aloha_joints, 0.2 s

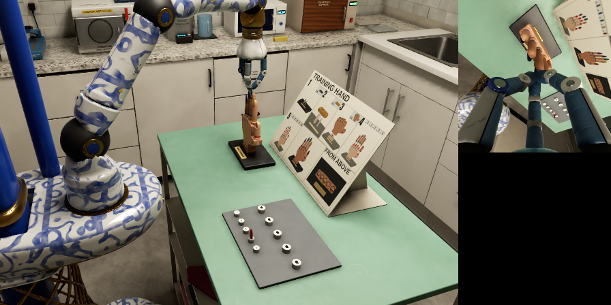R joints -18 32 7 66 -4 82 90, 554 207 254, 0 0 -100, 43 -90 0, 0, tips 0 -5 146, 7 4 146, -6 3 146. Torso joints 540. Base. Camera 133 -892 715, 26 82 -52, 95 -30 1
[-0.323, 0.563, 0.124, 1.154, -0.067, 1.427, 1.563, 0.00, 0.000, -0.005, 0.146, 0.007, 0.004, 0.146, -0.006, 0.003, 0.146, 0.540, 0.000, 0.000, 0.000]

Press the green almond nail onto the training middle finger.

[-0.321, 0.560, 0.124, 1.169, -0.067, 1.414, 1.562, 0.00, 0.000, 0.000, 0.143, -0.001, -0.001, 0.141, 0.001, -0.001, 0.142, 0.540, 0.000, 0.000, 0.000]
